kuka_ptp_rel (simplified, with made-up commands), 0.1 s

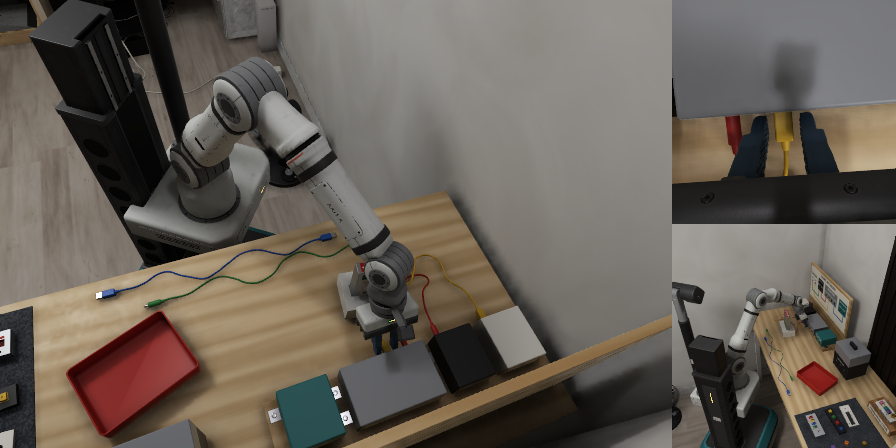R joints 27 27 95 -14 41 -143, 597 -309 51, 21 -28 -94, -81 -58 0, 26. Torso joints 274. Base. Camera 499 -635 940, -7 55 -84, 96 26 9

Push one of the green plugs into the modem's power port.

PTP_REL {A1 -0.02, A2 -0.48, A3 -0.18, A4 0.29, A5 0.62, A6 -0.55}
